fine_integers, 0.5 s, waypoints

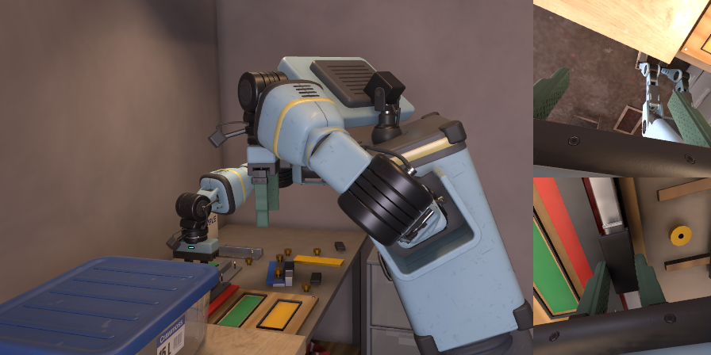R 570 -24 72, 0 0 -100, 98 -18 0, 28. L 311 368 365, 0 1 -100, 0 -100 -1, 110. Base. Camera 160 1282 589, 16 -97 -17, -99 -16 -3
57025,-2418,7172,24155,20075,73,2799,31076,36762,36524,-31345,-2,55,11000,0,0,0

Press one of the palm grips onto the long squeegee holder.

57014,-2346,6276,24012,20248,84,19,31079,36779,36496,-31350,-3,64,11000,0,1,1
